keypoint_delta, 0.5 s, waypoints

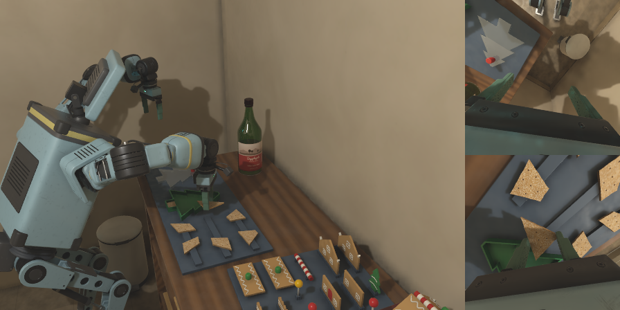R -113 782 1244, 0 100 -8, -17 -8 -98, 53. L -372 610 1715, 0 100 0, -65 0 76, 110. Base. Camera 855, -1 43 90, 100 3 0

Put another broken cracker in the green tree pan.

R485501564464503466599494530 L500500500 B500500500
